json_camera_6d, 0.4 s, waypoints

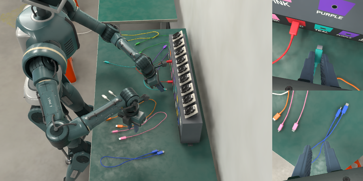R -13 161 1581, 6 65 76, 84 38 -39, 24. L 133 -12 1922, 49 59 64, 3 72 -69, 13. Base. Camera 1427, -2 -69 -72
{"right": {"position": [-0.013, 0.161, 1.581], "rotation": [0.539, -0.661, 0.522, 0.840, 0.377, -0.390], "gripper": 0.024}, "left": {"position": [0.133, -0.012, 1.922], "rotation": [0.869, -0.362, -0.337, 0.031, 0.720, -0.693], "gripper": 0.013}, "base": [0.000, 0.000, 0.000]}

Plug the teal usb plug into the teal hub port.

{"right": {"position": [-0.013, 0.161, 1.581], "rotation": [0.539, -0.661, 0.522, 0.840, 0.377, -0.389], "gripper": 0.024}, "left": {"position": [0.157, -0.014, 1.921], "rotation": [0.863, -0.375, -0.339, 0.040, 0.719, -0.693], "gripper": 0.000}, "base": [0.000, 0.000, 0.000]}
